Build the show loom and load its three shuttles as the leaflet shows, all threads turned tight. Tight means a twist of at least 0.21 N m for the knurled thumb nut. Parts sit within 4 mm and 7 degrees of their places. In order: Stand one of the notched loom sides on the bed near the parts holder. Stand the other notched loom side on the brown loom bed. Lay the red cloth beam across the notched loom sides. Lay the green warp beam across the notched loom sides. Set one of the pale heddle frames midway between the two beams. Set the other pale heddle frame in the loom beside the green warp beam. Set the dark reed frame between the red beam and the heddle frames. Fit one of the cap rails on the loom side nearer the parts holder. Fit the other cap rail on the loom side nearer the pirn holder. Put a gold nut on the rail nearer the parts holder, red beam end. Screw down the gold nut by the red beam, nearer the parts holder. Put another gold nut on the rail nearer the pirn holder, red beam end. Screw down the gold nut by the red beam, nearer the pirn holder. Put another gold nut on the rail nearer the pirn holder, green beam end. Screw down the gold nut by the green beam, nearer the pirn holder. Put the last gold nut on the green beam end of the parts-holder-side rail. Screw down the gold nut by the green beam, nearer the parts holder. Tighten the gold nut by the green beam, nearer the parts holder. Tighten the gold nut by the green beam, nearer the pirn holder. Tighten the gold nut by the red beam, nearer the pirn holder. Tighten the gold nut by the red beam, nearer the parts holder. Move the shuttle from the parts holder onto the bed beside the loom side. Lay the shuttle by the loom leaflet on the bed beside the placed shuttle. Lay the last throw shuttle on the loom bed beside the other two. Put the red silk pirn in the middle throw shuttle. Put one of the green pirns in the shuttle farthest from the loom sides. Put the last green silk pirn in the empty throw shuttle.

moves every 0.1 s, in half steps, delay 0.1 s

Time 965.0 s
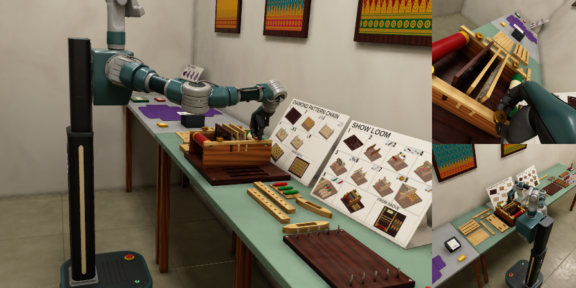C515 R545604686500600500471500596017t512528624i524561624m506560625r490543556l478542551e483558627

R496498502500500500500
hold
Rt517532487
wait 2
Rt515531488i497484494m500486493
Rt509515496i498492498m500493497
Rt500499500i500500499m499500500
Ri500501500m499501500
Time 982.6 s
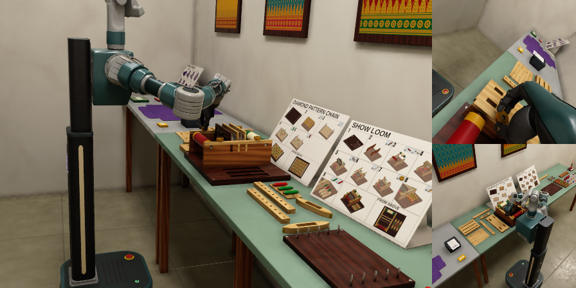C515 R490604718498600500457499590019t513528624i524559624m505564625r490543556l478542551e478563622

Rt501499500m499502500
Rt501498500i500503500m500502500
R496498502t501495500i500508501m500506500r500499502l500499501
Ri500508501m501505500r500497503l500500503
R496498502t501498501i500507501r500498506l500499504
Rm501501500r500499504
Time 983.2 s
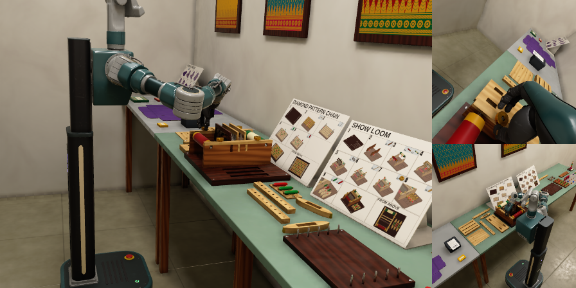C515 R490604718498600500457499590031t514522624i524567625m505570625r490542557l478541552e478563622

R498496501l501498505
R501486502499502498500m501500500r500500502l501498503
R501476502t500501500r500500502l501499503
R499472503r500500502
R496476502r500500502
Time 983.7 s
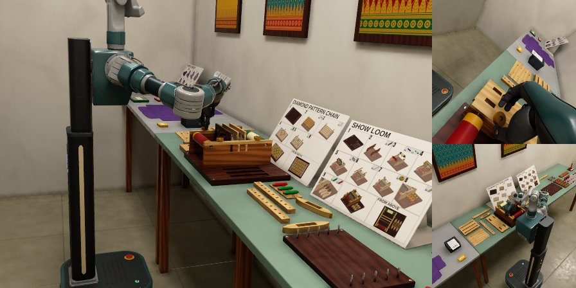C515 R491601718499600500458500591033t515522625i524570626m506571625r490540563l479539558e478562622

Rr500500502l500500501
R498496501r500500502
hold
hold
hold
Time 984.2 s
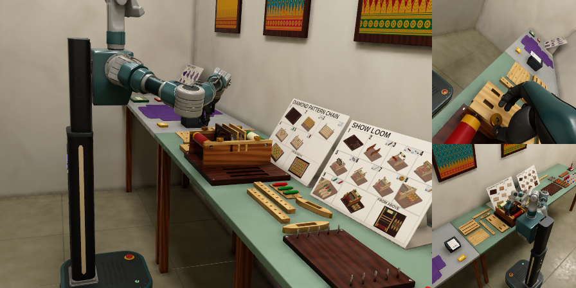C515 R491598718499600500458500591033t515523625i524570626m506571625r490540566l479539560e478561622

hold
Rt500498500i500503500m500499499
Rt500489502i498513502m499487491
Rt500477501i496525501m499478475
Rt500471499i493527499m500476461
Rt500476497i494521496m502487462
Ri496511497
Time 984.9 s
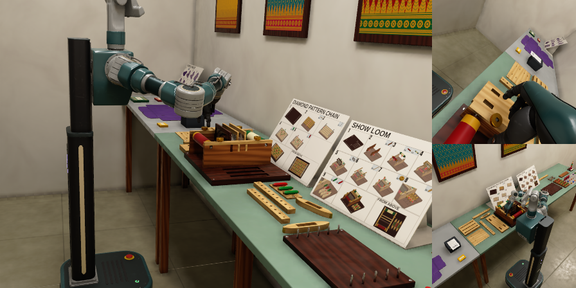C515 R491598718499600500458500591060t515497625i518598626m506545591r490540566l479539560e478561622

Rm500499490
Rm500500496
hold
Re500484496
Re501468493
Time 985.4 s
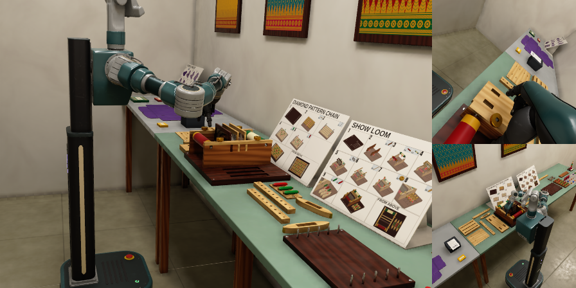C515 R491598718499600500458500591072t515488623i516606624m506544574r490540566l479539560e478561622

Re502462495
R496498502e501458493
Re502456495
Re500462496
hold
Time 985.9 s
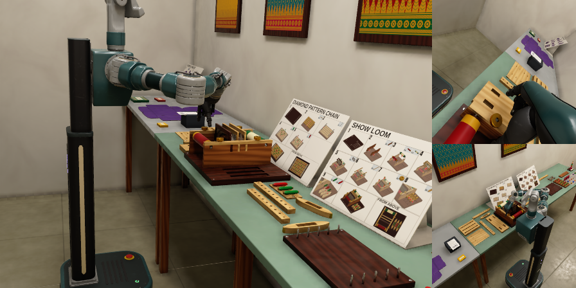C515 R491598718499600499458500591072t515488623i516606624m506544574r490540566l479539560e479551621

Re501462497
hold
hold
hold
hold
R498482501t500509501i499495501
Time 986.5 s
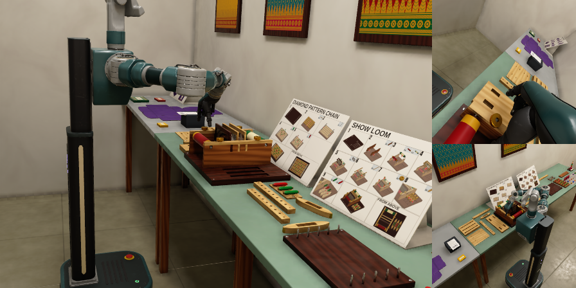C515 R491598718499600500458500591072t515488623i516606624m506544574r490540566l479539560e480545621

R499464503500502500500t500515502i499490502e497482499
R506440508502508499500t500515501i499489501
R513428516502514499500t500512500i500487500
R525444528502524499500t500510500i500489500
R532474538502532499500t500512500i500489500
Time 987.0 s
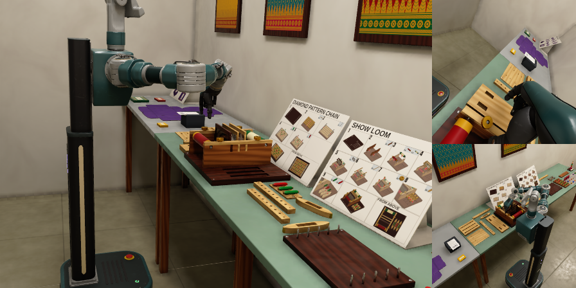C515 R492588719499600501462499593048t515505625i515592625m506544574r490540566l479539560e479541621

R538504542502536499500t500513500i500488500
R540522542501538497500t500510500i500488500
R540532542503538497500t500500499i500497500e515498520
R539532544503538497500t501510498i501488498m500500498r500500499l500500498e517496523
R539530544503538497500t500502500i500496500m500500501r500500501l501500500e517498525
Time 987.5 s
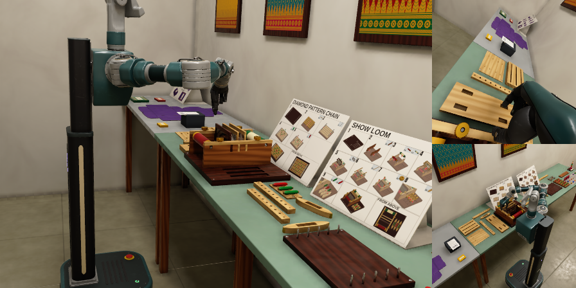C515 R503588729500600502493498600025t515519624i515575625m506543574r490540566l479539560e484539627

R539532544503538497500t500502500m500500501r500500501l500500501e519502529
R541532543504540498500t501507499i501492499m500501500r500500499l501500500e520498535
R538532542504540498500t500500501i500501500m500501500r499500500l500500501e520502535
R538532542503538497500i500502500l500500499e521510539
R541528543503538497500t499496501m500500501r500500501l500500501e522508545
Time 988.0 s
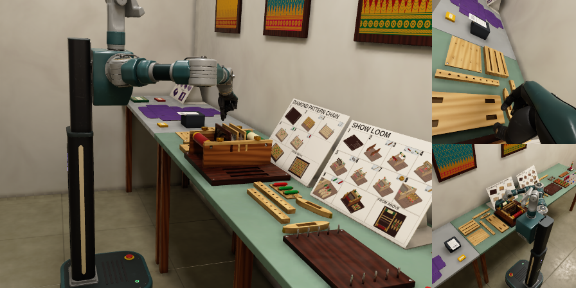C515 R513597740502600504527496596014t516526624i516567625m506544573r490540565l479539559e489539636

R539532544503538497500l501500500
R541532543503540497500l501500500
R539530544503540497500l500500499
R538532542504538498500
R538530542504538498500
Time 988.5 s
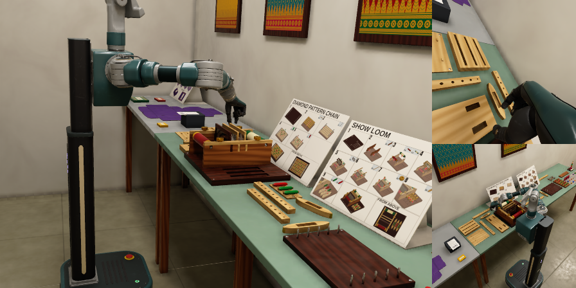C515 R525605751506600505557493582020t515523625i515571625m506544574r490540566l479539560e495542649

R540532542504538498500
R539532544503540497500
R539530544503540497500l500500501
R539530544503538497500
R538532542503536497500e503522577
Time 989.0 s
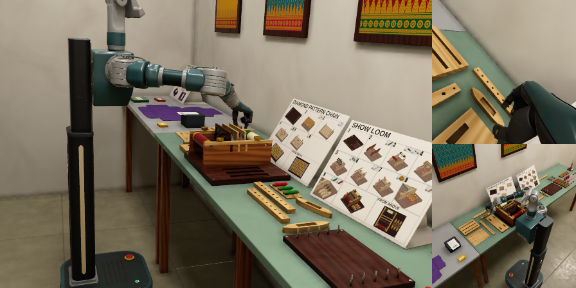C515 R535613762509600505581490557020t515523625i515571625m506544574r490540566l479539559e498550665

R534538538501534497500e498524571
R529542531501530497500
R517544519502520499500
R507534510
R501520502
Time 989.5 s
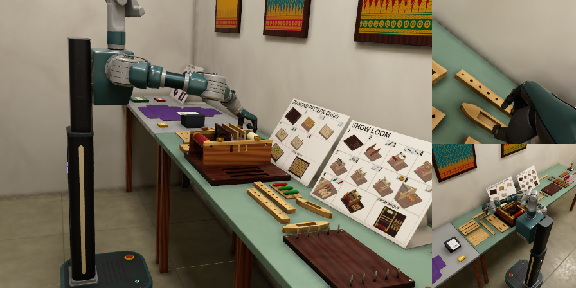C515 R544623771511599504594489533020t515523625i515571625m506544574r490540566l479539560e498557681

hold
hold
hold
R496508502
R494518502499500498500
R494526501
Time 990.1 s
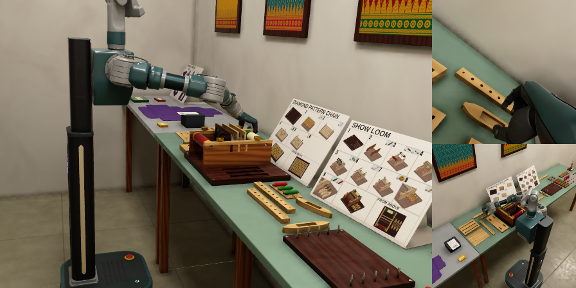C515 R544626771511599504594488533020t515523625i515571625m506544574r490540566l479539560e497559682

R496528500
R497528499
R498522501
R498510501
hold
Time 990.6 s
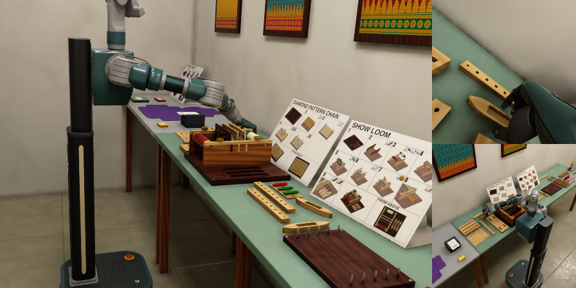C515 R544633771512599504594488533020t515523625i515571625m506544574r490540566l479539560e496563683

hold
hold
Rt500506500i499496500
hold
Rt500506500i500496500
Rt500505500i500495500
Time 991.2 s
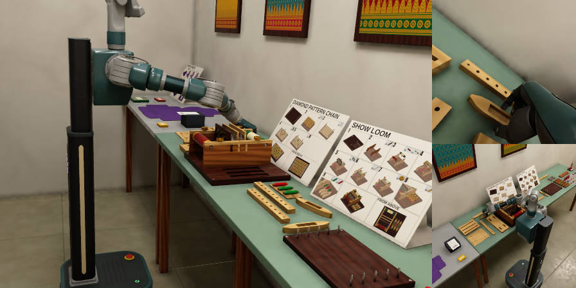C515 R544634771512599504594488533014t515527625i515569625m506544574r490540566l479539560e496564683

Rt501503499i501496499r500500499l500500499
Rt501507498i501492498m500500498r500500497l500500498
Rt501510497i502490497m500500497l501500497
Ri501491498m500500497r500500497
R496490502t500511497i501491498m500500497r500500497l501501497e502490504
R496474502m500500497r500500497
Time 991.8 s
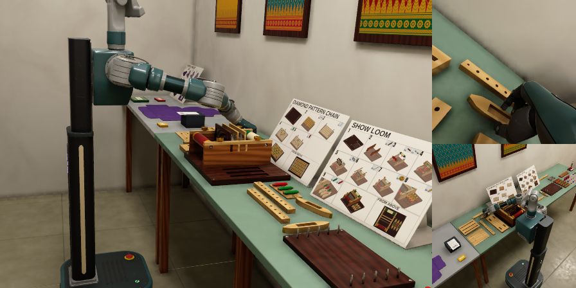C515 R544634771512599504594488533012t515528624i516567625m506544572r490540563l479539557e496564683

R499450498500498500500m500500497r500500497l501500498
R499428494500496500500t501510498i501490498m500500497r500500497l500500498
R501412482500492500500e510450467
R502406469500484500500m500500497r500501497l500500498e509446450
R507412451502476499500e504450424
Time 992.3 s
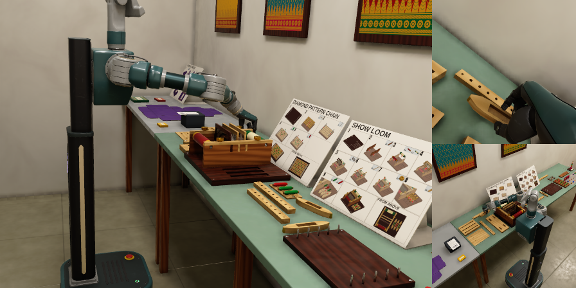C515 R544621770512599504593488535012t515529624i515567625m506544567r490540559l479540554e498556679

R509424435502470499500m500500497l500501498e497460408
R510440424501466497500e490466402
R509456420501462497500m500501498r499501499e484472402
R508468418500460500500
R508470418500460500500
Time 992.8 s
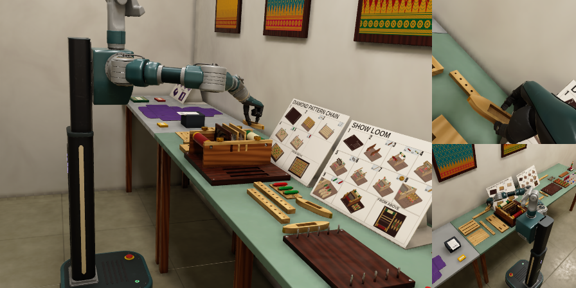C515 R547603753512599509580486559012t515529625i515567625m507544563r490541557l478541551e497545656

R507468416502460499500r500502499l500501500
R503468416504460498500
R499468413502460499500
R495470413501460497500
R490470411501460497500
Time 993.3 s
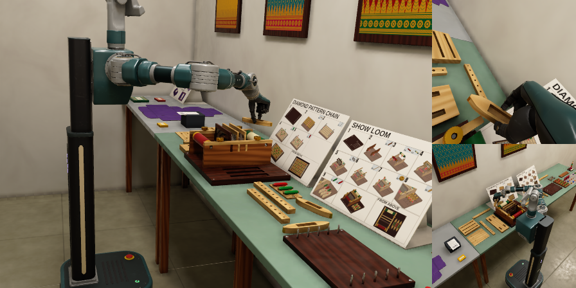C515 R549595731508599514555484582013t515529625i515567625m507545563r490543556l478542551e489543635

R484470409502460499500
R480468408502460499500
R475468408502460499500
R470470406500460500500
R467470405501460502500
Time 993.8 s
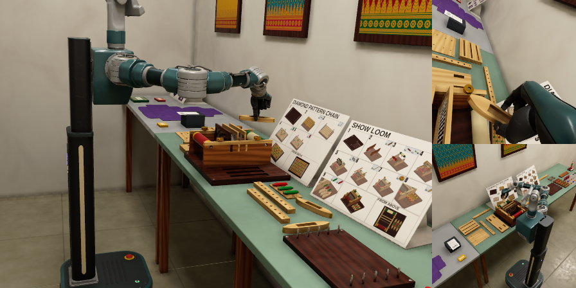C515 R545587708505598518524481595013t515529625i515567625m507545563r490543556l478542551e479546620

R465474404501460502500e475496472
R465480404501460502500e476496475
R465492409500462500500e480498480
R464510413501464502500
R468530422501468502500
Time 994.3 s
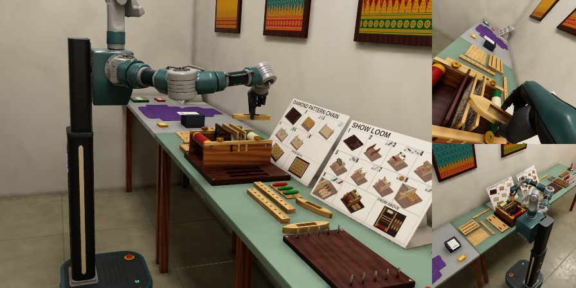C515 R537582683499598521491479597013t515529625i515567625m507545563r490543556l478542551e472546612

R471552434498472501500
R478566450498478501500
R484574468498484501500
R490576482
R493574490498496501500
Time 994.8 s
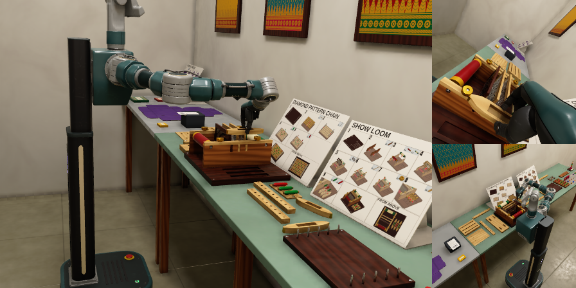C515 R532595667494598521470478593013t515529625i515567625m507545563r490543556l478542551e469550610

R496572495500498500500
R496570500e508518509
R496568502e511512510
R498566501e512518512
R498560501e510522513
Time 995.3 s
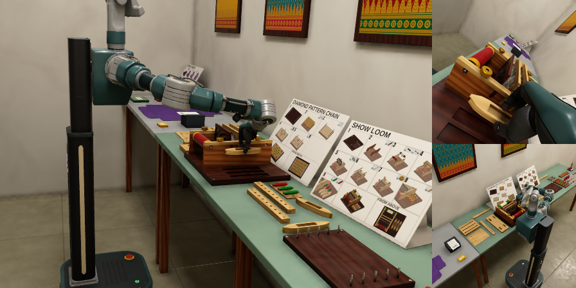C515 R531614666493598521468478592013t515529625i515567625m507545563r490543556l478542551e470554611

R496548502
R496530502
R496512502
hold
hold
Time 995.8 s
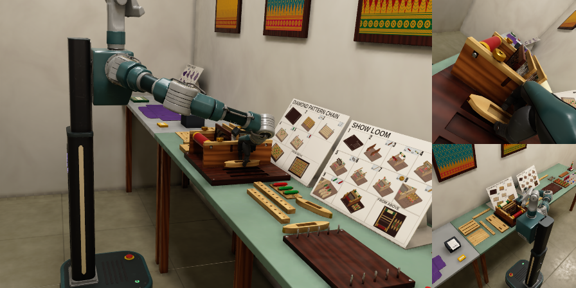C515 R531625666493598521468478592013t515529625i515567625m507545563r490543556l478542551e471558613

hold
hold
R497502503497500499500
R496504506
R496506506497500499500
R498506505497500499500
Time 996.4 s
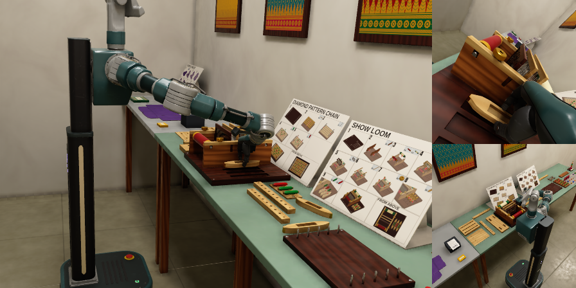C515 R531625666494598519468480592013t515529625i515567625m507545563r490543556l478542551e471558613

R497508503
R496510502
R496510502
R498510501
R498508501
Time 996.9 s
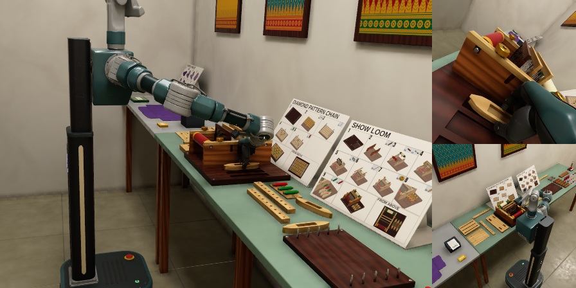C515 R531628667494598518468481593013t515529625i515567625m507545563r490543556l478542551e472559614

R498508501
hold
R496498502
hold
hold
hold
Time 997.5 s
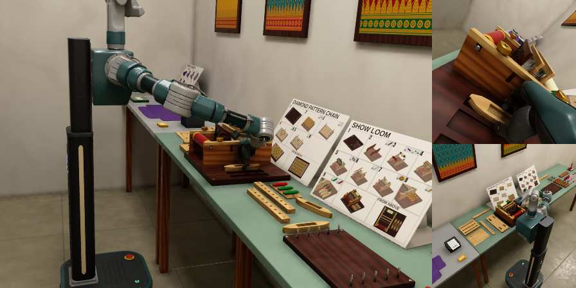C515 R531629667494598518468481593012t515529625i515567625m507545563r490543556l478542551e472559614

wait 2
Rt501508498i501492498
Rt501503499i501496499
Rt500499500i500501500
Rt500499500i500501500
Rt500498500i500502500
Rt500497500i500502500
Rt500497500i500502500
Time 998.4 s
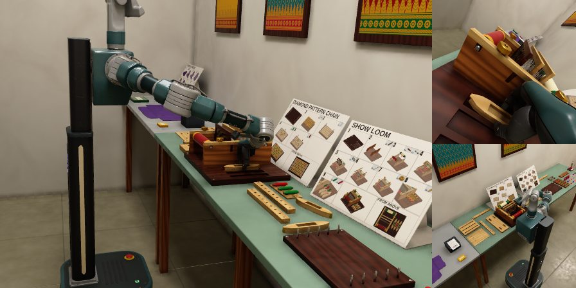C515 R531629667494598518468481593015t515527624i515570625m507545563r490543556l478542551e472559614

Rt500497500i500501500
Rt500497500i500499500
hold
R498496501t500498500m500499504r500499502l500499501
R497484503t500499500m500498507r500498506l501498505
R498468501m500498508r500499504l500499503
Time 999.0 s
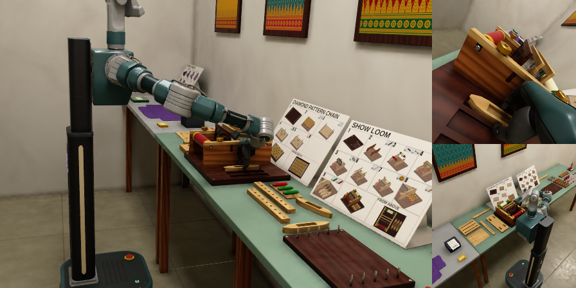C515 R531629666494598518468481593019t515524624i515570625m507545564r490543556l478542551e472559614

R502458484t500501500m500500503r500497504l501498504
R507456462m500500502r500498504l501498503
R487468445500504500500m500500502
R455488441500508500500l500500502
R418500451499514498500m500500502r500500502
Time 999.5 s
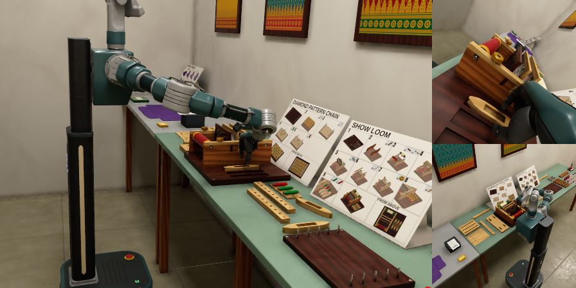C515 R531620660494598519469481593018t515524624i515570626m507543571r490540564l479538557e469556611

R395502469499516498500m500500502
R385502480498516501500m500501502l500501501
R383504486498518501500r500501501
R384506489500522500500
R385506496500528500500e397450469
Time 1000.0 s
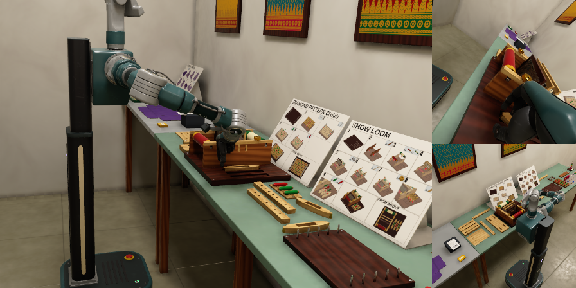C515 R506621651497598518481482597018t515524624i515570626m507543574r490540566l478539559e445546595

R397508503498532501500
R416506513500532500500
R440506513500526500500
R465504511500518500500
R483502507498510501500
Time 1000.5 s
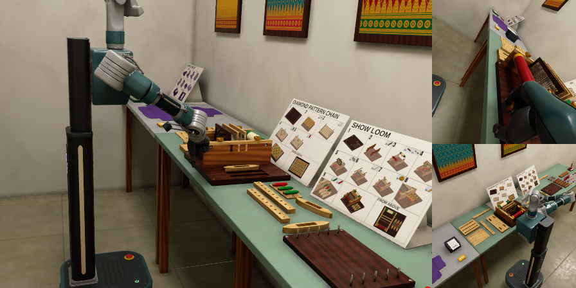C515 R483623652502599517507483598018t515524624i515570626m507544574r490540566l478539559e423535590

hold
hold
hold
hold
R501500502
hold
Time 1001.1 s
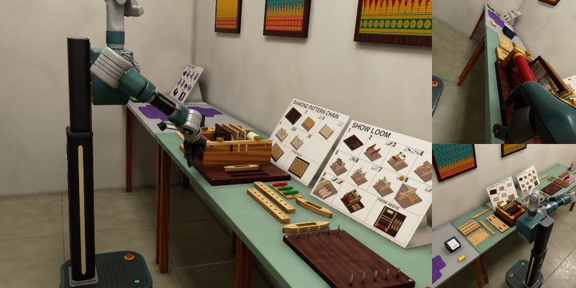C515 R481623652503599516511484598018t515524624i515570626m507544574r490540566l478539559e421534590

R501502502
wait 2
R499498503
hold
B500496500
B501491500
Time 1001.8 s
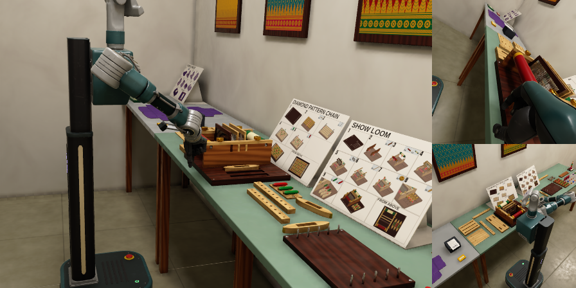C515 R481624653503599516511484598018t515524624i515570626m507544574r490540566l478539559e421534590

B502485500
B503480500
B503475500
B503470500
B504466501
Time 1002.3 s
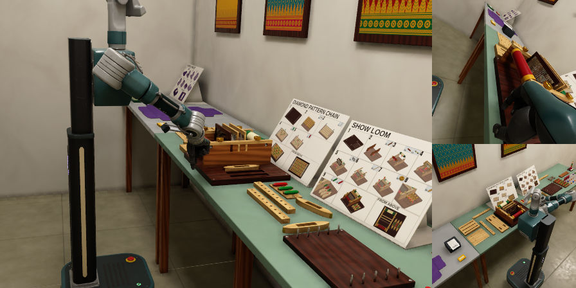C515 R485624645503599516511484598018t515524624i515570626m507544574r490540566l478539559e425534583

B504462501
B505458501
B505455500
B506452500
B506451500
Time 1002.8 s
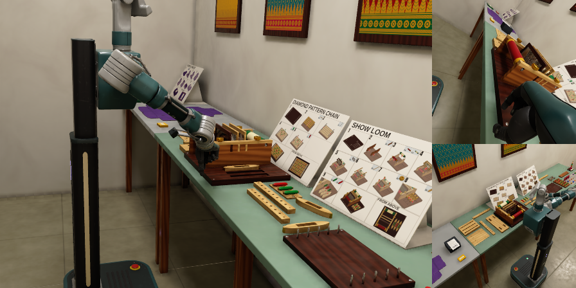C515 R494624628503599516511484598018t515524624i515570626m507544574r490540566l478539559e434534565

B506449501
B506448501
B506447501
B506448500
B506449500
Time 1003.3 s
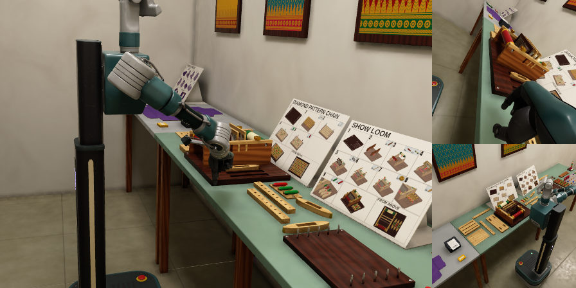C515 R506624604503599516511484598018t515524624i515570626m507544574r490540566l478539559e446534542

B506450500
B505452501
B505455501
B505458500
B505461500
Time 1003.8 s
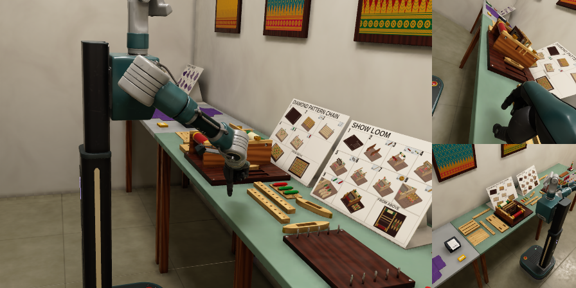C515 R517624581502599516511484598018t515524624i515570626m507544574r490540566l478539559e457534519

B504465500
B503469501
B503474500
B503478500
B502484500
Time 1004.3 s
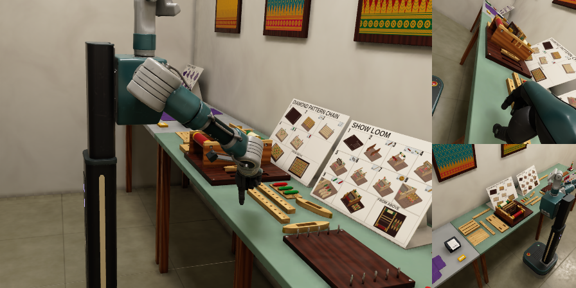C515 R525624566502599516510484598018t515524624i515570626m507544574r490540566l478539559e465534503

B501489500
hold
hold
hold
hold
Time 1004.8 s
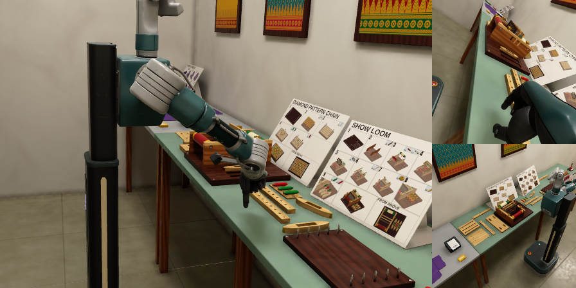C515 R527624561502599516511484598018t515524624i515570626m507544574r490540566l478539559e467534499

hold
R511500506500506500500t500499500i500501500
R525500513500512500500t500496500i500503500
R546500521498520501500i500503500
R564502527498526501500
